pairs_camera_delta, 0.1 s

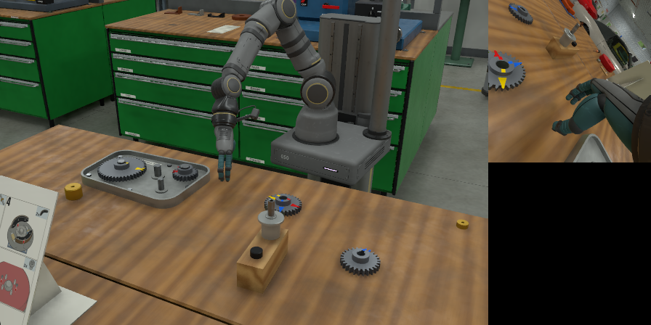R -43 24 1291, 1 90 44, -11 43 -89, 47, tips 13 10 105, 18 69 105, 3 69 105. Base. Camera 669, -1 -90 -43

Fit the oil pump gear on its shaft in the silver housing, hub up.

position x=+52 y=+21 z=-43 rotation rx=+0.0 ry=+6.3 rz=+3.1 grip=+1 thumb thumb_x=+0 thumb_y=+0 thumb_z=+0 index index_x=+0 index_y=+0 index_z=+0 middle middle_x=+0 middle_y=+0 middle_z=+0 | base forward=+0 left=+0 turn_left=+0.0
